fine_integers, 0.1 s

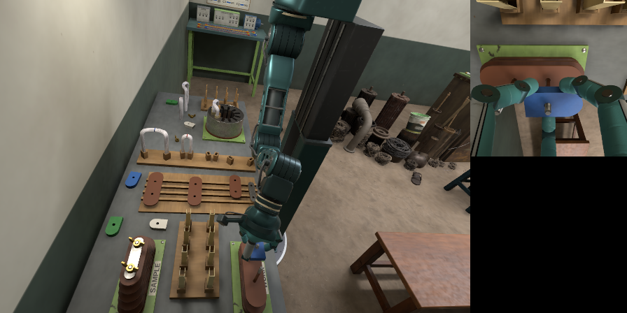R 143 487 128, -2 -1 -100, -46 -89 1, 42, tips 0 -23 152, 21 12 153, -36 21 154. Base. Camera 284 804 699, -12 -76 -64, -99 2 16
14308,48721,12824,30428,-7328,-208,4242,0,-2320,15235,2063,1191,15292,-3595,2075,15361,0,0,0

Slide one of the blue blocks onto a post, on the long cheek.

14318,48635,11861,30479,-7479,-187,2764,0,-2073,15152,1967,1094,15259,-2973,1720,15283,-1,0,-3
